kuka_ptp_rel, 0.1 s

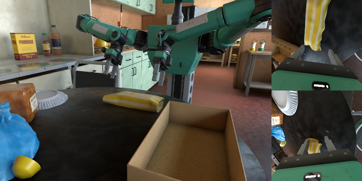R joints 117 52 -116 136 -112 69 -8, 500 -194 102, 50 5 -86, -86 -10 -50, 56. L joints 115 28 -110 128 75 -78 18, 496 82 104, 47 6 -88, -88 -9 -47, 86. Torso joints 449. Base. Camera 1193 390 303, -81 -50 -31, -52 85 0

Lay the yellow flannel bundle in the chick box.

R: PTP_REL {A1 1.04, A2 1.47, A3 -0.13, A4 -1.97, A5 5.37, A6 0.93, A7 -5.07}
R: GRIP(63.0)
L: PTP_REL {A1 -0.86, A2 -1.09, A3 1.02, A4 -4.40, A5 4.65, A6 0.29, A7 -4.22}
L: GRIP(97.1)
